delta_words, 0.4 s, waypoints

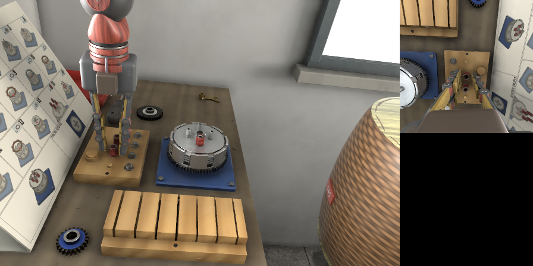R -133 376 516, 0 100 0, -100 0 -10, 28. Base. Camera 1256, 6 55 84, 99 -12 0

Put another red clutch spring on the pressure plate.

R right 0 tipaway 0 close 20 B500500500
